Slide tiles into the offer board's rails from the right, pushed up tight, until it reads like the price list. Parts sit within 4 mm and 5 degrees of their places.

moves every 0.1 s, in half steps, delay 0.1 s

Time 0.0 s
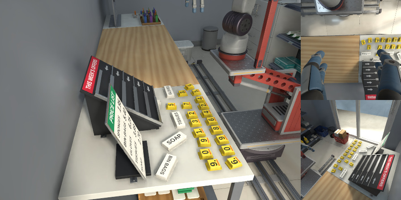C533 R551557550500600501510501400126t518426647i518574647m482574647r482426647e634483594

hold
B500503503
B500512509
B500524518
B500537528
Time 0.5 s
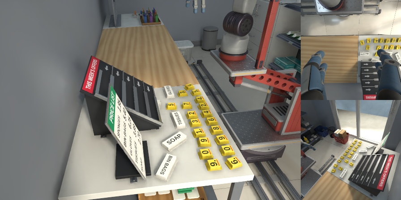C533 R552557545500600501512501401126t518426647i518574647m482574647r482426647e634483592

B501547536
B503555543
B505561547
B507565550
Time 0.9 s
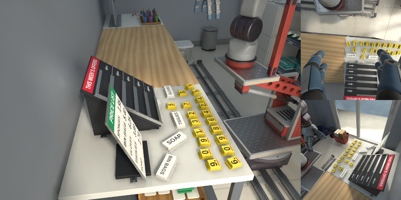C533 R560557510500600501522501403126t518426647i518574647m482574647r482426647e636483568

B509567551
B512565551
B514560548
B514554543
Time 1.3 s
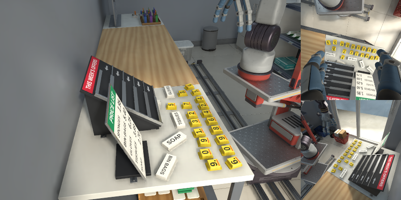C533 R574557462500600501537501407126t518426647i518574647m482574647r482426647e641483531

B513546537
B512536530
B509524521
B505513511
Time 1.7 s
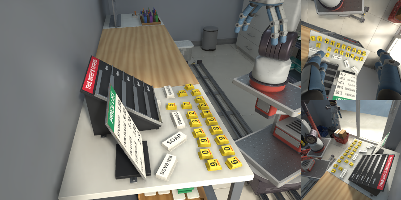C533 R585557431500600501546501411126t518426647i518574647m482574647r482426647e645483504

hold
hold
hold
hold
